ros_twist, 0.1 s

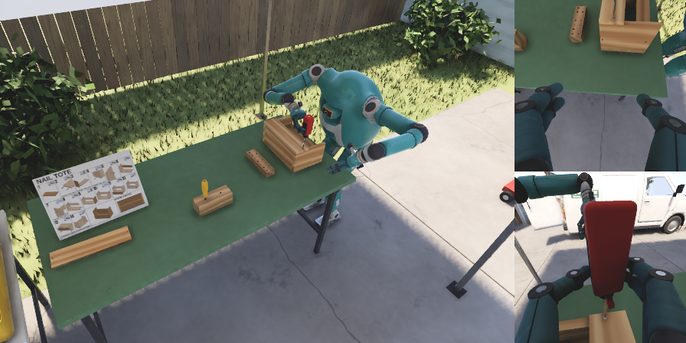R 441 128 288, 14 97 -20, 99 -14 3, 34, tips 0 -19 141, 12 32 148, -12 32 149. L 462 410 252, 10 -60 -79, -99 -5 -9, 107, tips 0 63 146, 12 -61 147, -12 -61 147. Base. Camera 1529 1197 1359, -43 -59 -68, -83 55 5

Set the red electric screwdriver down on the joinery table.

right_twist: {linear: {x: 0.000, y: 0.000, z: 0.000}, angular: {x: 0.00, y: 0.00, z: 0.00}}
right_gripper: {position: 0.019}
right_thumb: {thumb_x: 0.000, thumb_y: 0.000, thumb_z: 0.000}
right_index: {index_x: 0.000, index_y: -0.001, index_z: -0.010}
right_middle: {middle_x: 0.000, middle_y: 0.000, middle_z: -0.010}
left_twist: {linear: {x: 0.000, y: 0.000, z: 0.000}, angular: {x: 0.00, y: 0.00, z: 0.00}}
left_gripper: {position: 0.107}
left_thumb: {thumb_x: 0.000, thumb_y: 0.000, thumb_z: 0.000}
left_index: {index_x: 0.000, index_y: 0.000, index_z: 0.000}
left_middle: {middle_x: 0.000, middle_y: 0.000, middle_z: 0.000}
cmd_vel: {linear: {x: 0.000, y: 0.000}, angular: {z: 0.00}}
